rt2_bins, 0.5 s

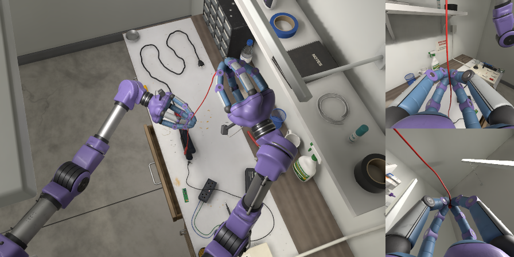R 737 -246 1649, 69 70 21, -21 -8 97, 8, tips 0 -13 179, 14 3 178, 0 15 178, -14 -1 178. L 759 -140 1209, -11 -98 -18, -72 -4 70, 0, tips 0 9 180, 10 -1 180, 0 -10 180, -10 -1 180. Camera 178 -304 2380, 43 11 -90, 31 -95 3

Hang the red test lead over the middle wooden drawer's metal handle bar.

0 119 57 69 139 178 117 255 128 131 126 124 128 125 128 124 125 132 128 125 127 131 136 128 128 126 255 128 128 128 128 128 128 128 128 128 128 128 128
